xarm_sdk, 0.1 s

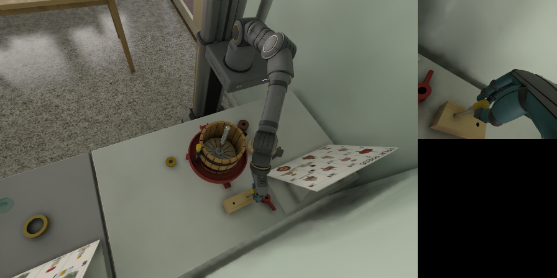R 651 -234 159, -1 0 -100, 95 -30 -1, 11, tips 12 26 105, 21 48 106, 5 50 105. Base. Camera 693 -522 832, -39 28 -88, 40 91 11
arm.set_servo_cartesian([650.6, -234.2, 159.1, -179.6, 0.3, 72.4])
arm.set_gripper_position(111)
arm.move_thumb(12.2, 25.9, 104.5)
arm.move_index(20.9, 47.7, 105.8)
arm.move_middle(5.1, 50.3, 105.0)
base.move(0.0, 0.0, 0.0)

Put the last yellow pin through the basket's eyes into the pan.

arm.set_servo_cartesian([650.8, -234.0, 197.7, -179.6, 0.3, 72.4])
arm.set_gripper_position(0)
arm.move_thumb(13.6, 35.8, 101.7)
arm.move_index(18.9, 40.7, 103.8)
arm.move_middle(4.9, 47.2, 103.7)
base.move(0.0, 0.2, 0.0)
